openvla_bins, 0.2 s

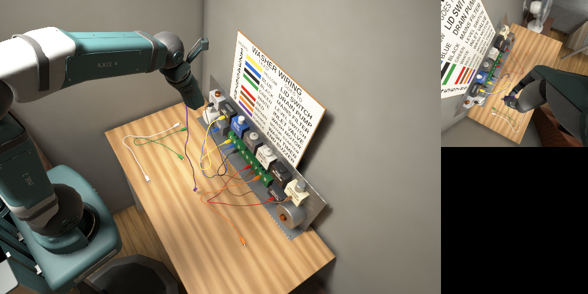R -75 -159 864, -5 -24 97, 33 91 24, 0, tips 16 35 124, 16 55 126, 7 44 63. Base. Camera 1134, 7 -59 -80

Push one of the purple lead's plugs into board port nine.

127 135 139 128 127 127 0 128 128 128 128 128 128 128 128 128 128 128 128
